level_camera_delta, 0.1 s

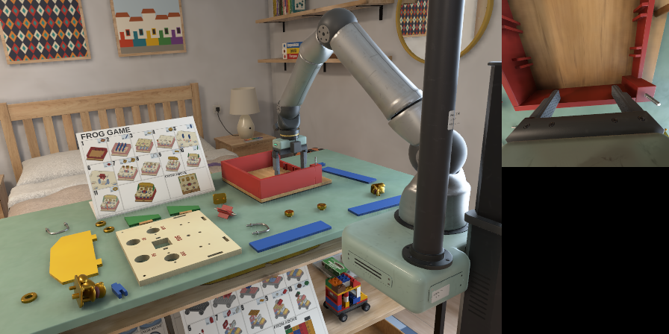R 111 420 1284, 0 100 1, 87 0 50, 100. Base. Camera 502, -2 29 96, 100 7 0

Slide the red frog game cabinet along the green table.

R510502482500500500500
